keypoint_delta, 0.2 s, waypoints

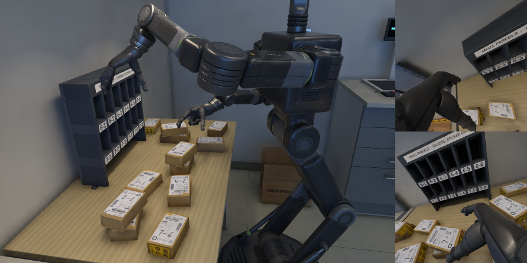R -44 454 1112, -36 57 -74, -90 0 43, 96, tips 15 -12 123, 23 106 124, 6 106 125, -10 40 66, -22 38 60. L -230 209 838, 0 100 0, 100 0 9, 96, tips 15 12 123, 21 -106 124, 4 -106 125, -13 -107 122, -28 -104 102. Base. Camera 1412, -1 40 92, 100 3 0

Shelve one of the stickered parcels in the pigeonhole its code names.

R500525500t500500500i499500500m500500500r500500500l501500499 L500500500500500500500500500
